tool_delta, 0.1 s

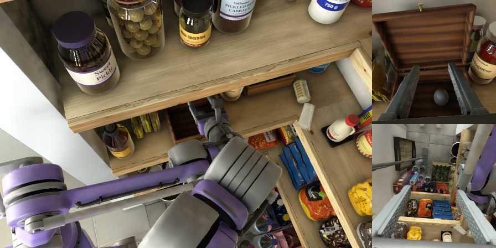R 68 595 84, 0 100 0, -30 0 95, 80. L 43 807 415, -25 51 82, 96 0 29, 50. Camera 952, 0 92 39, 100 0 0

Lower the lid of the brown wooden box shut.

L541493489500526500500
